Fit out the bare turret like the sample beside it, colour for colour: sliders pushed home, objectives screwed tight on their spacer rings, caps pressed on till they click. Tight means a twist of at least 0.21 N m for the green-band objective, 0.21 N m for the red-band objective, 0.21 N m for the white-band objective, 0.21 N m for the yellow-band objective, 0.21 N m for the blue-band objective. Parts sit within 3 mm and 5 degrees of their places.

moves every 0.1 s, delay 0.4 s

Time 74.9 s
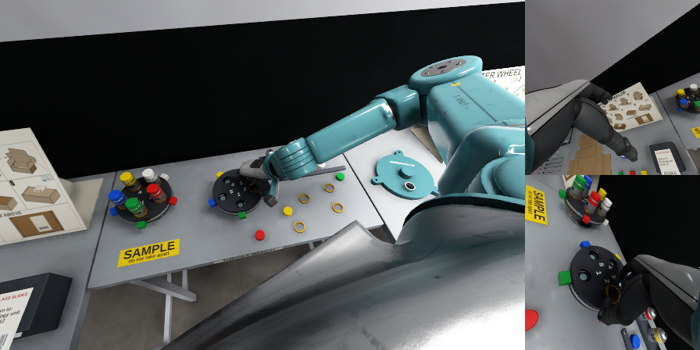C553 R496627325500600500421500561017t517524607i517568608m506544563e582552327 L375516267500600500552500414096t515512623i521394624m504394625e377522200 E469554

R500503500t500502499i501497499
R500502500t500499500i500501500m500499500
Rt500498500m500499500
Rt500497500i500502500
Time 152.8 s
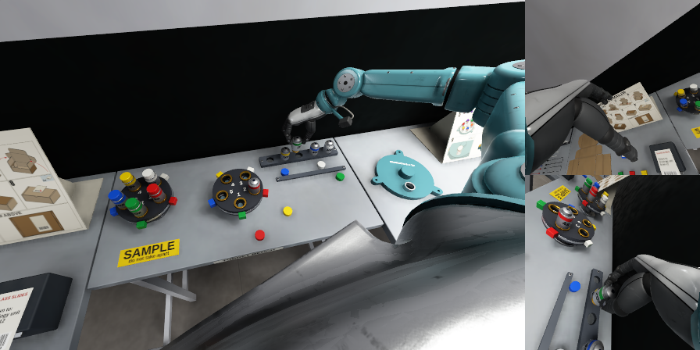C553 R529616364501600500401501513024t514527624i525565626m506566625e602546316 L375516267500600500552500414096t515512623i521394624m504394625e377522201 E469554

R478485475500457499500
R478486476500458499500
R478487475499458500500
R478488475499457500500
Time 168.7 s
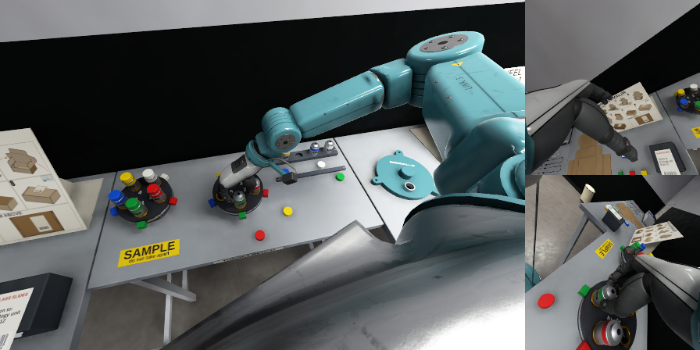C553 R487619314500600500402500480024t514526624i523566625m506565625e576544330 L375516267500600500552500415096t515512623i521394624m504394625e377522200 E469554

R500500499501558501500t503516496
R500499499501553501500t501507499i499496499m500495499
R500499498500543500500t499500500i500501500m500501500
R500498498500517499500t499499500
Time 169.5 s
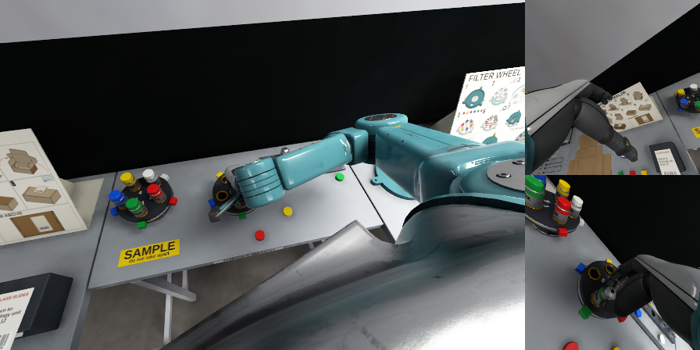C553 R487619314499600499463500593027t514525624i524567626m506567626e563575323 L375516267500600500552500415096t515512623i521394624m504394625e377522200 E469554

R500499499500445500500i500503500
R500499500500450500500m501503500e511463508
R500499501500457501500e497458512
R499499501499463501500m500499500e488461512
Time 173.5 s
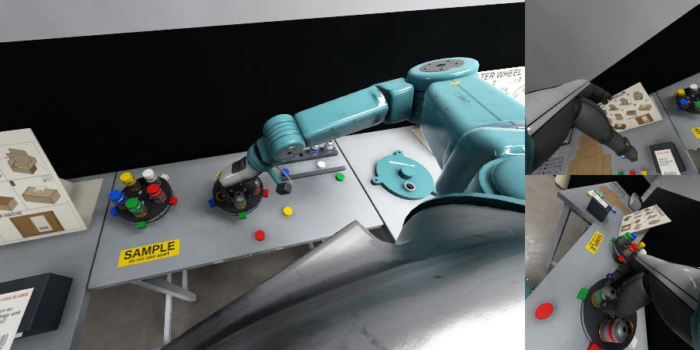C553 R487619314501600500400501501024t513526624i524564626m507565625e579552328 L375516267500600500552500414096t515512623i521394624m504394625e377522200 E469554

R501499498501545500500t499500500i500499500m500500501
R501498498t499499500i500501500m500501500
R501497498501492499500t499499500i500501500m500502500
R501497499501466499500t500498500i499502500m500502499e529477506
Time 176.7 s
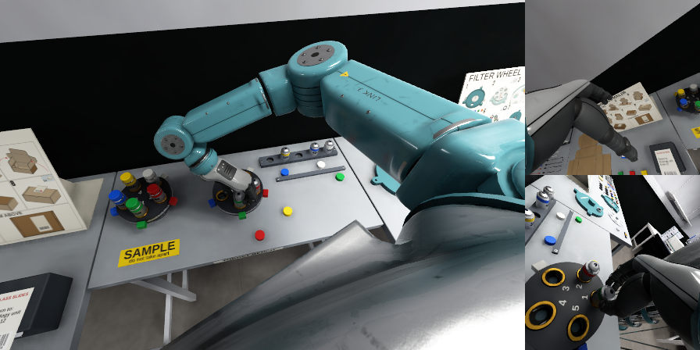C553 R487618314500600500595500469029t515523624i524567625m506567625e526547328 L375516267500600500552500414096t515512623i521394624m504394625e377522200 E469554

R500500500500550500500t501517496i499492498m500494497
R500500500500557500500t502519495i499491498m499491497e535504508
R500500500499559501500t502519495i499490498m499490497
R500500500499560501500e550502506
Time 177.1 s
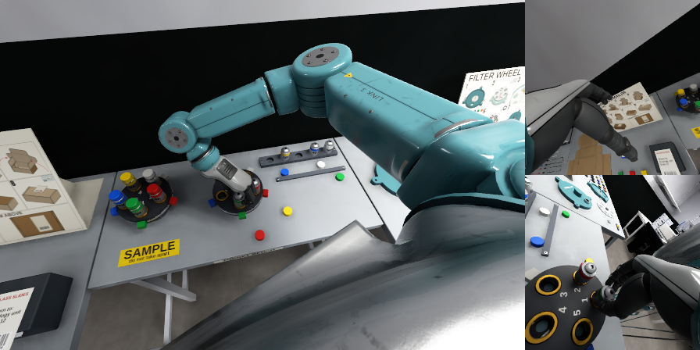C553 R487619314500600501586501449029t515522624i524567625m506566625e528548329 L375516267500600500552500414096t515512623i521394624m504394625e377522201 E469554

R500500500499560501500t503519495m500490496
R501500500500559500500
R501500501500559500500e552493497
R501500500500554501500
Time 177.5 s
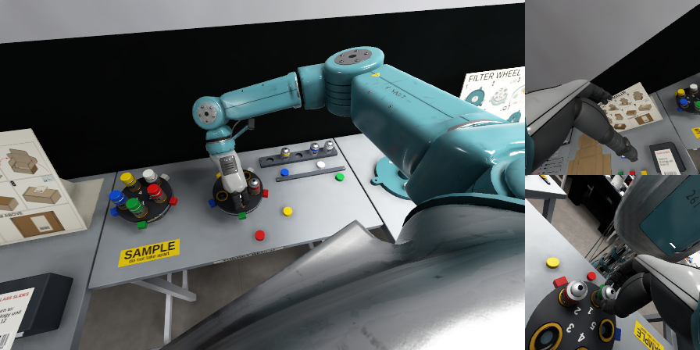C553 R487619314500600501519501402024t514525624i524565625m506564625e542550332 L375516267500600500552500415096t515512623i521394624m504394625e377522200 E469554

R501500500500544501500e530485496
R502500500500536501500
R502500500500534501500
R502500499500533500500i498490497e517504495
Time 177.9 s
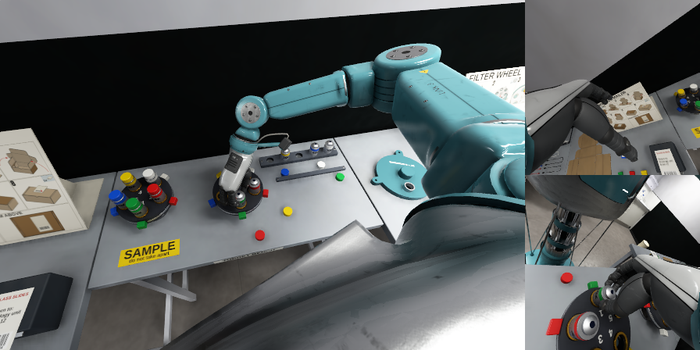C553 R487619314501600501445501417024t514525624i524564625m506564625e564549333 L375516267500600500552500415096t515512623i521394624m504394625e377522200 E469554

R502500498500533500500e518521492
R501500498500534500500e517531490
R501500498500538500500e511541487
R501500499501546500500
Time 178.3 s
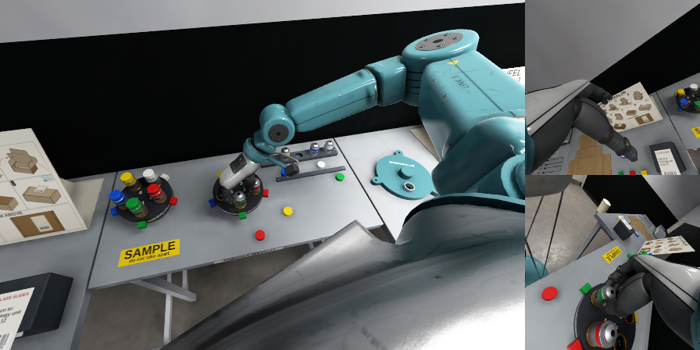C553 R487619314500600500405500468024t514526624i524565625m506565625e574544331 L375516267500600500552500415096t515512623i521394624m504394625e377522200 E469554

R501500499501553500500
R501500499501558500500t505518495i498489497
R501500499501556501500t503511498i499493498m500493498
R501499498501547500500t500502500i500499500m500499500
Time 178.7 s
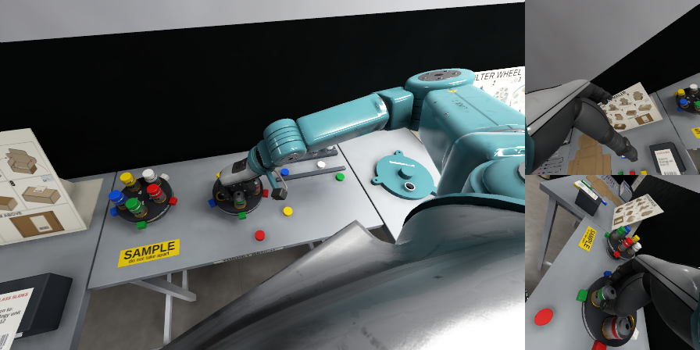C553 R487619314501600499401501513024t513526624i524565625m506565625e580556327 L375516267500600500552500414096t515512623i521394624m504394625e377522200 E469554

R500499498501529500500t499499500i500501500m500501500
R500497498501500499500t499499500i500501500m500502500
R501496499501474499500t500498500i500502500e522481506
R501498500500457499500t500497500i500502500m500502500e538470506
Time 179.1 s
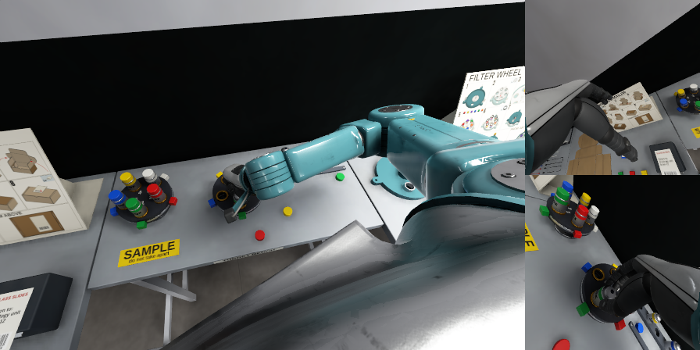C553 R487619314499600500442500581024t515526624i524565625m506565625e569571324 L375516267500600500552500415096t515512623i521394624m504394625e377522200 E469554

R500499499500449500500t500495500i500506499m500506499
R500500499500447500500t501497500m500506499
R500500500500448500500i500504500m500503500e522468504
R500499501499453501500i500501500
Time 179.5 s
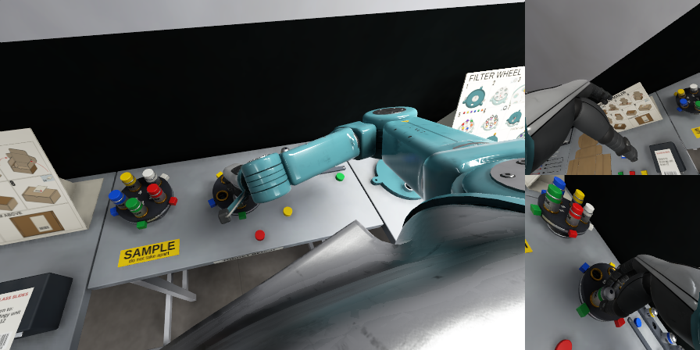C553 R487618314500600501440500580029t514524624i524569626m507568626e566572324 L375516267500600500552500414096t515512623i521394624m504394625e377522200 E469554

R500499501499458501500e500474507
R500499501500460500500
R499499501500461500500
R499499501500460500500
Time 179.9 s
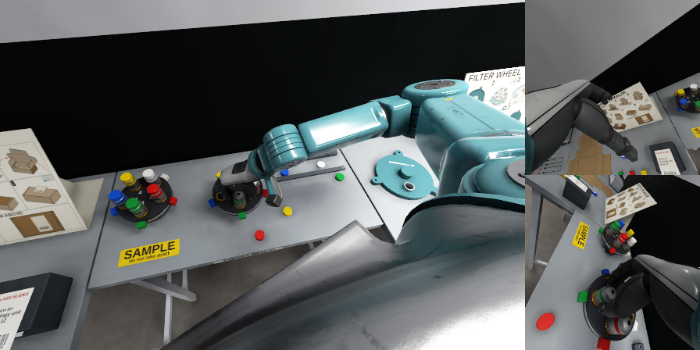C553 R487618314501600501403501525038t514521624i524574625m507574625e580559326 L375516267500600500552500415096t515512623i521394624m504394625e376522200 E469554

R499500501500456500500
R499500499500451500500
R499500498499448500500
R500500499500447500500e454504506
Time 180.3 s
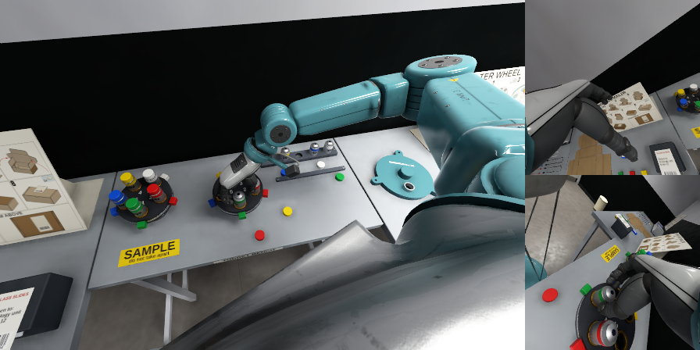C553 R487618314501600501409501459038t515520624i524573625m507573626e577551329 L375516267500600500552500415096t515512623i521394624m504394625e377522200 E469554

R500500500500446500500
R500499500501446499500
R500500500501446499500e451496497
R500501500501447499500t501502500i500499500m500498499e454489496
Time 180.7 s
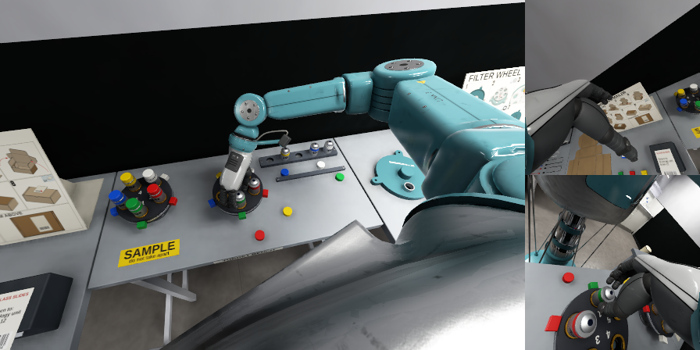C553 R487618314500600500459500409038t515520624i524573625m506573626e564553332 L375516267500600500552500415096t515512623i521394624m504394625e377522200 E469554

R500502500501454499500t501505500i500496500m500494499
R500503501501463499500m500495500
R500502501501485500500t500504500i500496500m500496500
R500501500501508500500t500498500i500496500m500496500
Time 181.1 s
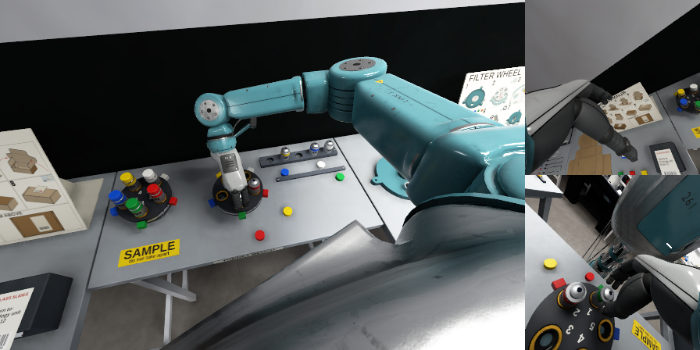C553 R487618314499600499536500407038t515520624i524573625m507573626e544554332 L375516267500600500552500415096t515512623i521394624m504394625e377522200 E469554

R501501500501525500500i500496500m500495500e515499504
R501501500500533500500i500496500m500495500
R500500501500531500500i500496500m500501500
R500500501500526500500i500496500
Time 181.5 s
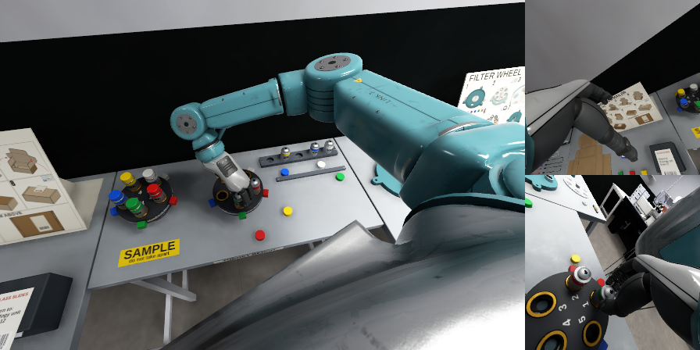C553 R487618314500600500570500429030t515524624i524570625m506568625e534551330 L375516267500600500552500415096t515512623i521394624m504394625e377522200 E469554

R500500500500516500500t500503500i499500500m500497499
Rt501511498i499496499m500492498
Rt501518496i498493498m499489497
R499500501t501515497i499494498m499492497
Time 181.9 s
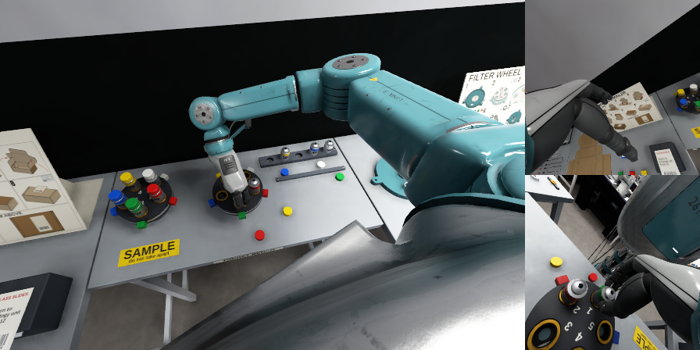C553 R487618314500600501532501405029t515522624i524565625m507566626e541552332 L375516267500600500552500414096t515512623i521394624m504394625e376522201 E469554

Rt501516496i499492498m499490497
R499500500500501500500t501519495i499491497m500489496
R499500500500508500500t502529490i498485495m499484493
R499500500500517501500t503534487i497483494m499481492
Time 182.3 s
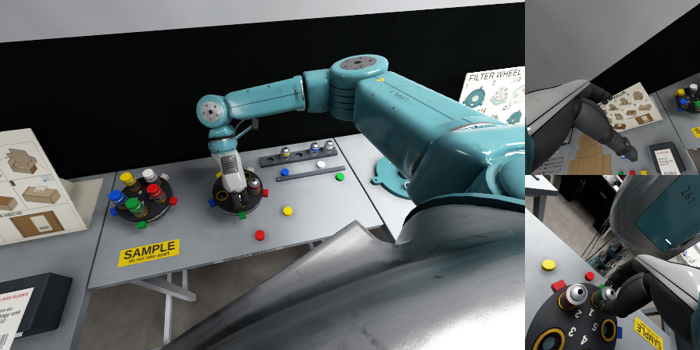C553 R487619314500600501523500403025t516524624i524564625m506565626e545553332 L375516267500600500552500415096t515512623i521394624m504394625e377522200 E469554

R499500500500522501500t503535486m499480491
R500500500500523500500i497483493e520498501
R500500500500523500500
R500500500500523500500
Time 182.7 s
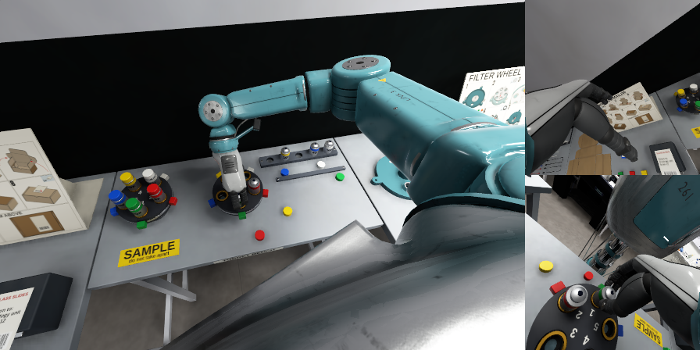C553 R487619314500600500515500401024t516525624i524563625m506564625e546553332 L375516267500600500552500415096t515512623i521394624m504394625e377522200 E469554

R500500501500522500500
R500500501500522500500
R500500501500523500500e520496499
R500500501500523501500
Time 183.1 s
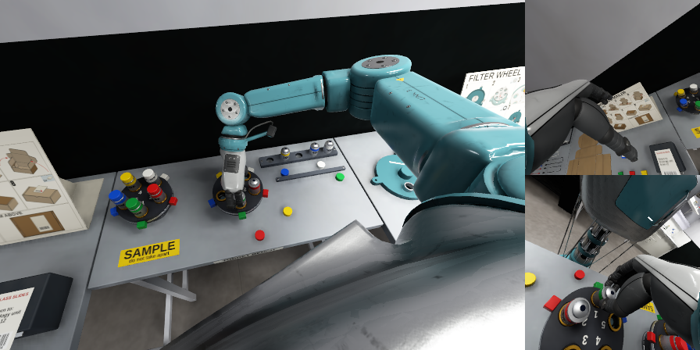C553 R487619314500600501485501401023t516526624i524563625m506564625e554553333 L375516267500600500552500414096t515512623i521394624m504394625e377522200 E469554

R500500501500522501500
R500500501500522500500
R500500500500523500500
R501500500500523500500t502534487i497483494
